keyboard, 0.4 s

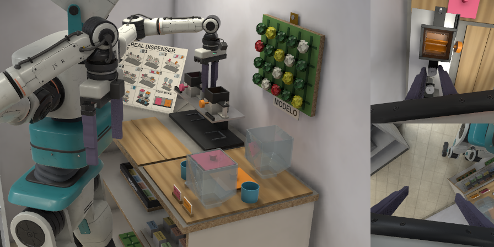R -171 527 1065, 0 100 0, 27 0 96, 128. L 109 711 1963, 0 100 0, -78 0 -63, 32. Base. Camera 908, 1 40 92, 100 -2 0

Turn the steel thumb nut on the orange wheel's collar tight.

L> d1 r1 q7 x1
